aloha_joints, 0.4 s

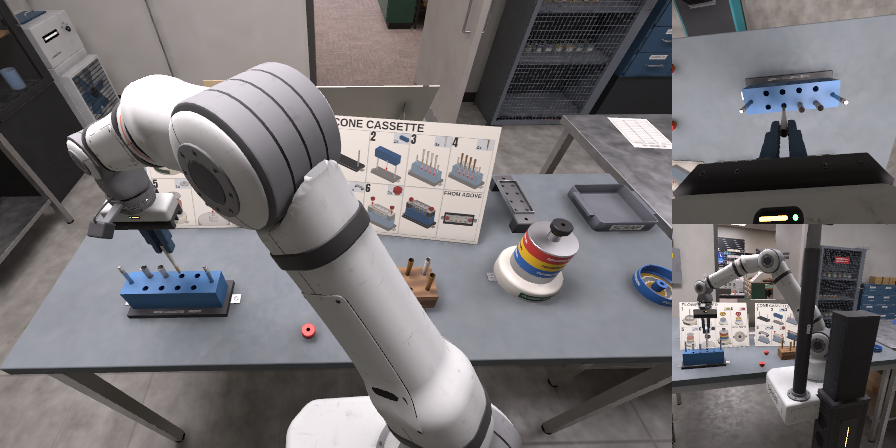R joints -51 32 86 0 62 54, 429 458 181, 0 0 -100, 5 100 0, 10. Torso joints 553. Base. Camera 3 145 684, 68 -4 -73, -6 -100 0
[-0.893, 0.554, 1.502, -0.003, 1.083, 0.940, 0.10, 0.553, 0.000, 0.000, 0.000]

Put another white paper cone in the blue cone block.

[-0.892, 0.564, 1.517, -0.003, 1.056, 0.940, 0.08, 0.553, 0.000, 0.000, -0.001]
